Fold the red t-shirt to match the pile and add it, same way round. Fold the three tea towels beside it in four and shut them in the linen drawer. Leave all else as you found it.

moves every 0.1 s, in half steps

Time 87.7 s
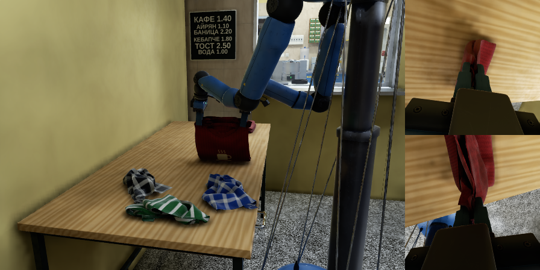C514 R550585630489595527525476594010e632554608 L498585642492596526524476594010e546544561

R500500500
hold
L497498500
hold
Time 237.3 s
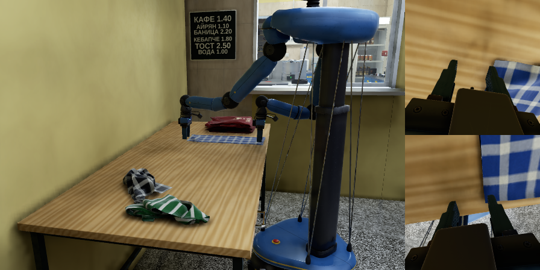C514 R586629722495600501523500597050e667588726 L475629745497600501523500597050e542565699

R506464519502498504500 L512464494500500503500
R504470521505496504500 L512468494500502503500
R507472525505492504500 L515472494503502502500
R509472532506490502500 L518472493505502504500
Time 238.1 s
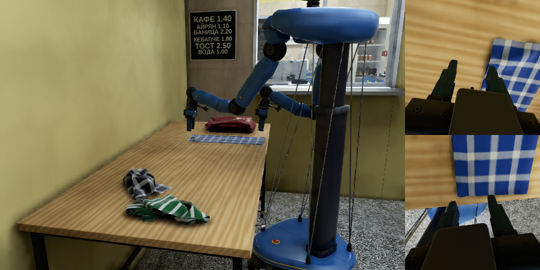C514 R590615738490599507512495599050e670589727 L483615742492600505527497596050e551573693

R518478566506490502500 L533476489503502502500
R519478572507490500500 L537478490503502502500
R522480578507492500500 L540480490504502505500
R524480585508492503500 L540480490504502505500
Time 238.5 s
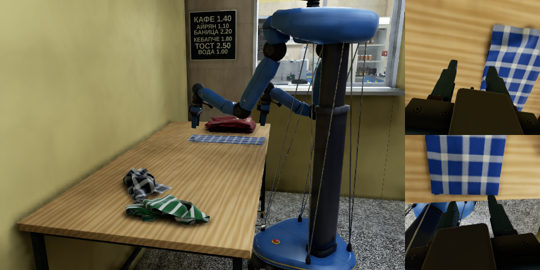C514 R595611753488599510505490599050e671589729 L491610740489599508528495596050e557578689

R528482590508490503500 L544482488503502502500
R527484595506490502500 L547484487503504502500
R528486600506490502500 L548488489505504504500
R528488606507490500500 L550490487505502504500
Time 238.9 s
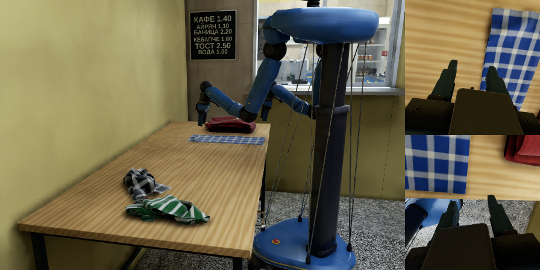C514 R601607774485598513497486599050e670588732 L501607737486598512531493595050e565582684

R530492607507490500500 L552492487503502502500
R528494603506492502500 L548494489502502504500
R523496579506494502500 L538496493
R515498551 L524498495502502501500
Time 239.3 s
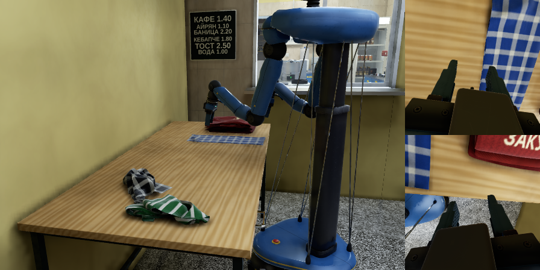C514 R607606796483597516491482598050e667588738 L511605735483598514532492594050e573585679

R505500524503498500500 L511500496
R500498507
hold
hold
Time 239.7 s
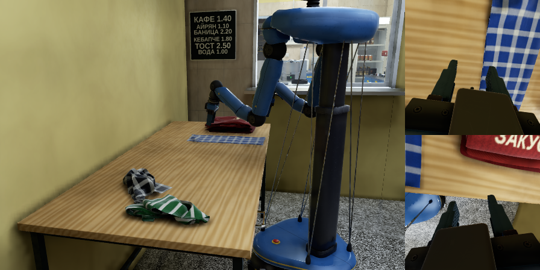C514 R608606799483597517490481598050e667587739 L512605734483598515533491594050e574586679

hold
hold
R500500497 L500498500
R498500496 L500498497
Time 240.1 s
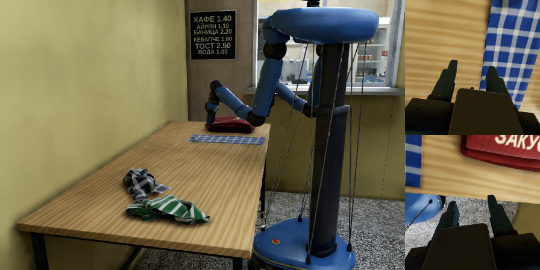C514 R608606798483597517490481598050e667587739 L512605735483598515533491594050e574586679

hold
hold
hold
B499501501
B498504503
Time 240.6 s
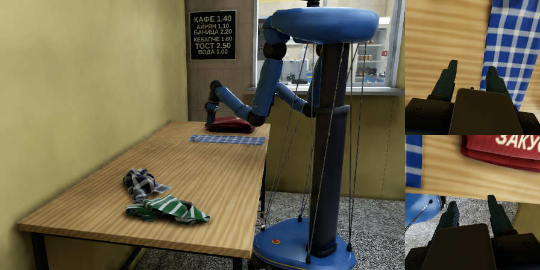C514 R608606798483597517490481598050e667587738 L512605734483598515533492594050e574586678

B497508506
B496513509
B494517512
B492521515
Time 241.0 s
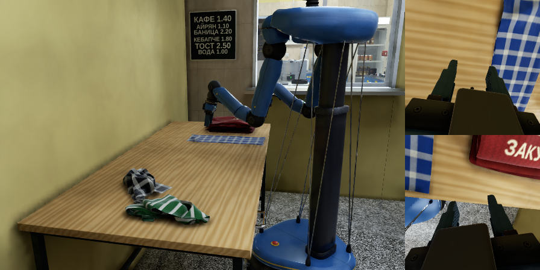C514 R602606793482597516487481597050e662587734 L508605726483598514530492595050e571586672

B490525518
B489528521
B487531523
B486534525
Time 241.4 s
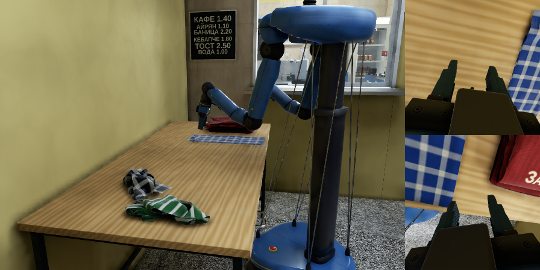C514 R588606778482597515481481596050e652587724 L498605706482598513524492597050e565586656

B485538527
B484541530
B483543531
B482544533
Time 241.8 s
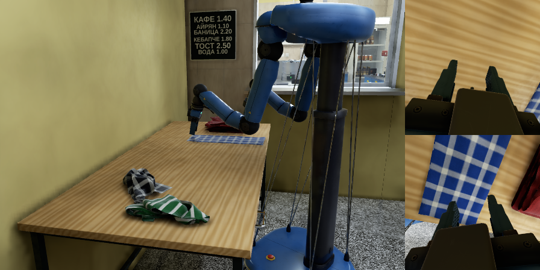C514 R569606756480597514473481594050e638587708 L487605676481598511515492598050e558586632

B481546535
B480548536
B479550536
B479550537
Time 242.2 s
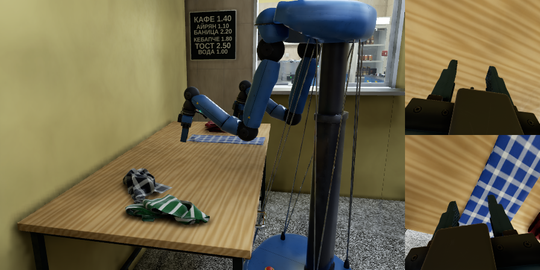C514 R550606727479597511463481591050e623587687 L477605638480598509505492600050e552586603

B479551538
B480551538
B479551537
B479550537
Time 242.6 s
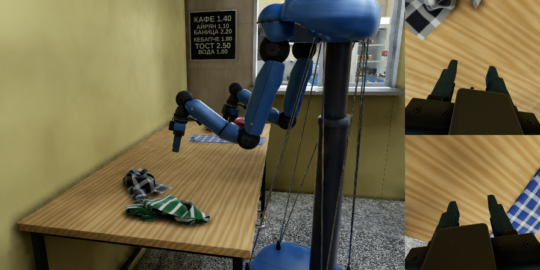C514 R532606694478597509452481586050e610587663 L470605597479598507493491599050e549586571

B480549536
B481548535
B481547534
B482545533
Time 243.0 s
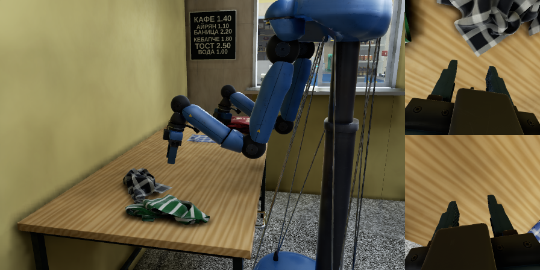C514 R520606661477597507443481580050e601587638 L468605558478598505482491598050e550586540

B483542532
B484540530
B485537528
B486534525
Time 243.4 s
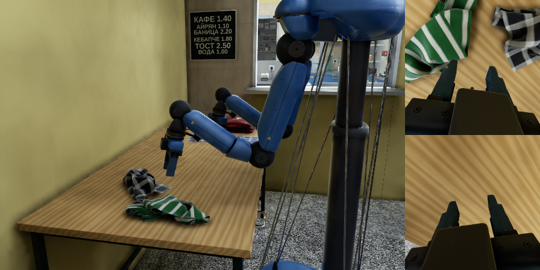C514 R512606633476597504436481574050e595587618 L470605525478598503473491596050e553586515

B487531523
B489528520
B491524517
B493520515
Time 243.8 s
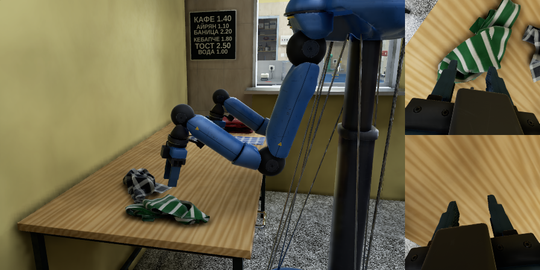C514 R508606612476597503431481570050e592587603 L474605503478598501467491594050e557586498

B494516512
B495512509
B497508506
hold
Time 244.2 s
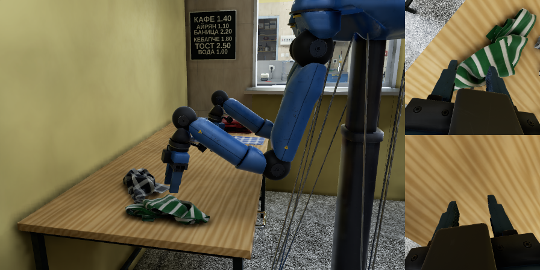C514 R507606603476597502429481568050e591587596 L476605492478598501464491593050e559586490

hold
hold
hold
hold
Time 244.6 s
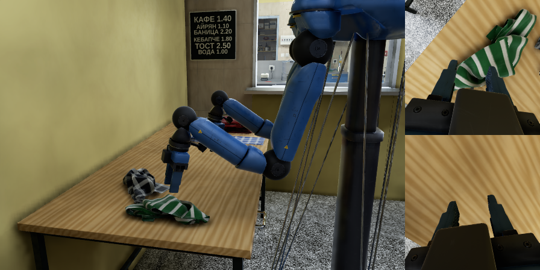C514 R507606604476597502429481568050e591587596 L476605493478598500464492593050e559586490

hold
hold
hold
hold
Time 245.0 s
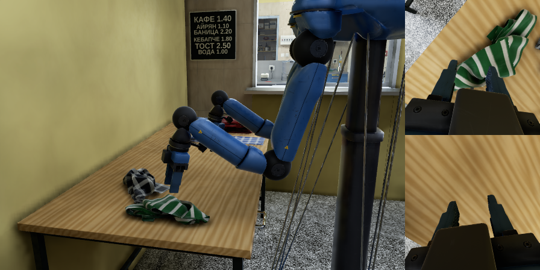C514 R507606603476597502429481568050e591587596 L476605492478598500464491593050e559586490

R490504490500498498500
R474510475501496496500
R453518456500494492500
R437524443500494490500
